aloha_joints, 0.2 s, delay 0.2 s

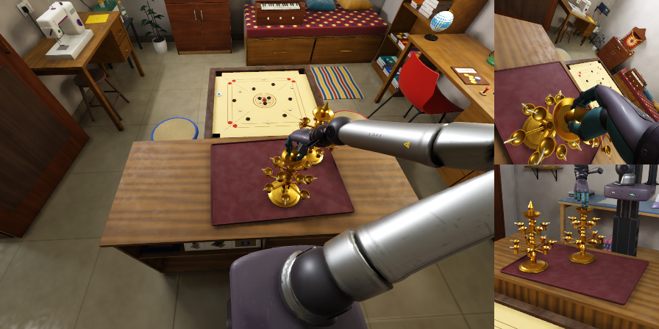R joints 74 45 65 117 143 -18 159, 486 -77 1089, -1 0 -100, 88 47 -1, 21, tips 15 29 124, 24 64 125, 6 66 125, -10 43 56, -22 42 51. Torso joints 842. Base. Head -6 54. Camera 13 145 1718, 58 -6 -81, -10 -100 0
[1.289, 0.788, 1.129, 2.042, 2.488, -0.321, 2.781, 0.21, 0.015, 0.029, 0.124, 0.024, 0.064, 0.125, 0.006, 0.066, 0.125, -0.010, 0.043, 0.056, -0.022, 0.042, 0.051, 0.842, 0.000, 0.000, 0.000, -0.099, 0.951]

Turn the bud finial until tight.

[1.229, 0.687, 1.040, 2.079, 2.505, -0.219, 2.915, 0.06, 0.017, 0.051, 0.117, 0.022, 0.055, 0.122, 0.005, 0.055, 0.121, -0.011, 0.043, 0.055, -0.022, 0.042, 0.051, 0.842, 0.000, 0.000, 0.000, -0.099, 0.950]
